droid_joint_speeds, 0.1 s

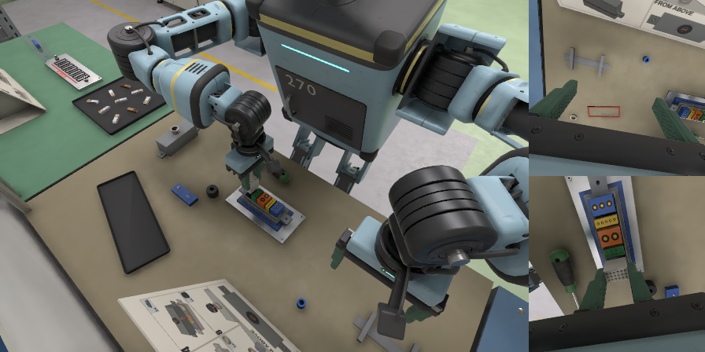R joints 113 16 -97 117 87 -85 11, 350 -14 944, 1 -1 -100, 100 -1 1, 31. L joints 130 62 -98 110 101 -96 48, 451 327 1067, 0 0 -100, 0 -100 0, 110. Torso joints 448. Base. Camera 656 293 1504, -47 -41 -78, -65 76 -1

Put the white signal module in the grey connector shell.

[-0.07, 0.02, -0.09, 0.08, -0.24, 0.09, 0.09, 1.00, 0.00, 0.00, 0.00, 0.00, 0.00, 0.00, 0.00, 0.00, 0.000, 0.000, 0.000, 0.00]
